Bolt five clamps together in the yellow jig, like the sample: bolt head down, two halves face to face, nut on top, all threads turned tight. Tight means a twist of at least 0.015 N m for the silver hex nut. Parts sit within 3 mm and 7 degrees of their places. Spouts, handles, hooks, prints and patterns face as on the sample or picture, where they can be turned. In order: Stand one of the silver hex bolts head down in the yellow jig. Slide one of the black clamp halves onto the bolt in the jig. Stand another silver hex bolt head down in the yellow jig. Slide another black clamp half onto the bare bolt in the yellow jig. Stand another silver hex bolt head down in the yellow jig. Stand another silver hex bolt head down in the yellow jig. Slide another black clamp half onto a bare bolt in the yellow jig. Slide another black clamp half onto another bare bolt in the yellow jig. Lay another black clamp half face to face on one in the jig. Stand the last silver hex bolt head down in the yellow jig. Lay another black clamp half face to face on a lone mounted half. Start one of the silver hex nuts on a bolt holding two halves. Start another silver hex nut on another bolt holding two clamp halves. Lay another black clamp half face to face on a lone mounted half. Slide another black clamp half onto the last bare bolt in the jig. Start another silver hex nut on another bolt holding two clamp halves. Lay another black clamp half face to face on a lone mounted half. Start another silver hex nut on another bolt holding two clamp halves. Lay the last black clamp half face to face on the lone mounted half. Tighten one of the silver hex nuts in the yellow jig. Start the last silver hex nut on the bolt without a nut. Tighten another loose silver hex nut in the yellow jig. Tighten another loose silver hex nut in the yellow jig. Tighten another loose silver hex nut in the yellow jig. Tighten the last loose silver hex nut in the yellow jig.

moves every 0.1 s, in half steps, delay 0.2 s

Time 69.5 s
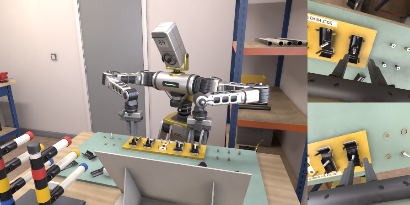C517 R466627528500600500405500531024e429563589 L551627494499600500596501471048e623570506

R441502534 L560500398498476499500
R441502534 L562500399500474500500
R440502536 L561502401500474500500
R441502534e481498547 L558504402498478499500
R443508533e484500546 L552510408498484499500
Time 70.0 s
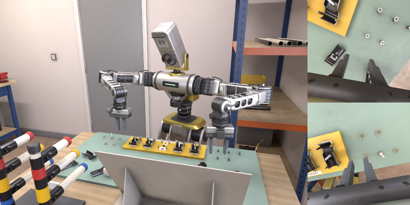C517 R450626537500600500405500531024e421564603 L567626467500600501600500490048e626571509

R449516531e487506541 L545520422498488499500e475494479
R466524520 L529528452e481494485
R484526509 L511528479
R494518503 L501518494498498499500
hold
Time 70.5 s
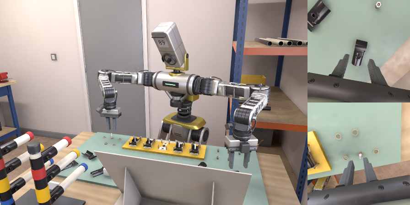C517 R436630545500600500405500530024e417565614 L580630446500600501600500504048e621570505

L500500500498500499500
hold
hold
R501508498 L497512501
R500516500 L497522501
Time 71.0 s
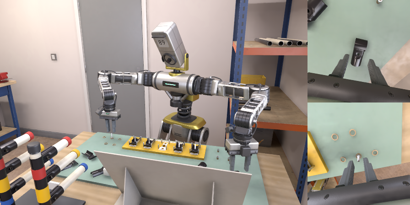C517 R435632545500600500405500531024e417566614 L580632445500600500600500505048e621570505

R500520500 L497530501
R500522500 L498530499
R500520500 L500526500
R500514500 L500520500
R500510500 L500516500
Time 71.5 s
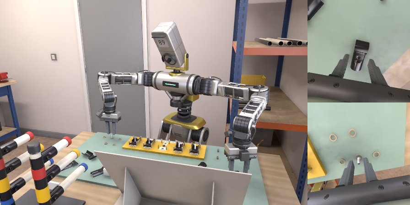C517 R435636545500600500405500531024e417568614 L580638445500600500600500505048e620571504

R500508500 L500510500
L500504500
hold
R500500500500500500476 L500500500500500500460
L500500500500500500460
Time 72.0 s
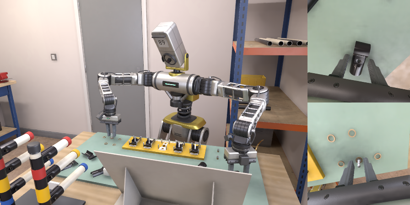C517 R436638545500600500405500531024e417569613 L580642445500600500600500505048e620572504

L500500500500500500460
L500500500500500500490
L500500500500500500490
L500500500500500500490
hold
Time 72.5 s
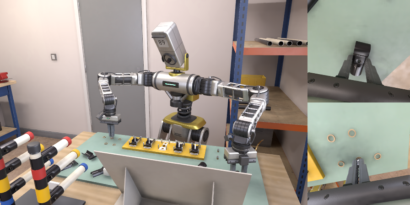C517 R436638545500600500405500531004e417569613 L580642445500600500600500505031e620572504

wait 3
L500486500
L499468502500498500500
L488446514500488500500
L475436530500472500500
L457444550500444500500
L444462565502420501500
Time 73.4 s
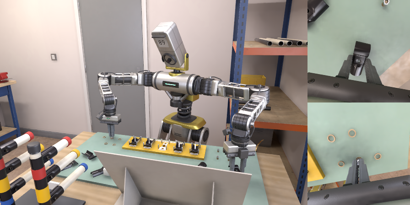C517 R436638545500600500405500531004e417569613 L578633447500600500599500511031e621571505

L438480573502406501500
L437490575502402501500
L438496576502402501500e491492495
L437500575502402501500e487490491
L438500573502402501500e478486486
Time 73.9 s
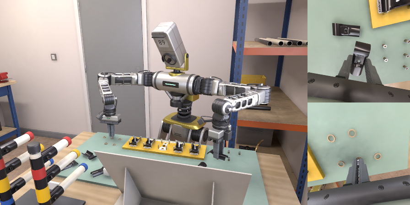C517 R436638545500600500405500531004e417569613 L563626465500600499562500578031e623570506

L438500573502402501500
L438500573502402501500
L437500575502402501500
L437500575502402501500
L438500573500402500500
